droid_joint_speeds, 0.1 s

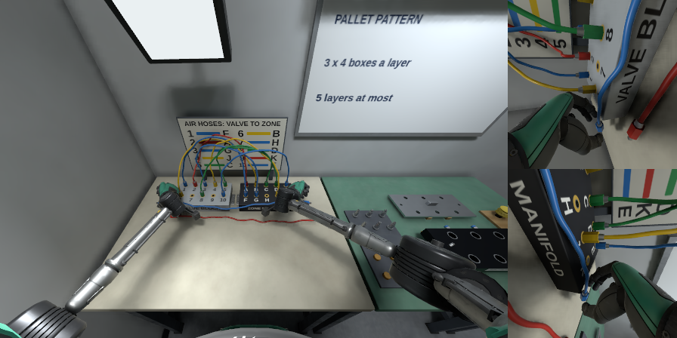R joints 42 25 -69 78 -10 -82 40, 549 -216 49, 7 -71 -70, 100 6 4, 31, tips 15 24 125, 24 70 126, 7 70 126, -10 40 66, -21 39 60. L joints 16 29 -26 84 -26 -62 17, 542 385 51, 9 75 -66, -100 7 -6, 30, tips 15 -24 124, 24 -69 125, 6 -69 125, -10 -40 66, -22 -39 60. Torso joints 399. Base. Head 0 40. Camera 90 0 616, 76 0 -65, 0 -100 0

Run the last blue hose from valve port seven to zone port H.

[0.00, -0.05, -0.02, -0.12, -0.02, 0.05, 0.01, 0.68, 0.000, 0.000, 0.000, 0.000, 0.000, 0.000, 0.000, 0.000, 0.000, 0.000, 0.000, 0.000, 0.000, 0.000, 0.000, 0.02, -0.05, -0.08, -0.14, -0.24, 0.03, 0.13, 0.68, 0.000, 0.000, 0.000, 0.000, 0.000, 0.000, 0.000, 0.000, 0.000, 0.000, 0.000, 0.000, 0.000, 0.000, 0.000, 0.000, 0.000, 0.000, 0.00, 0.00, 0.00]
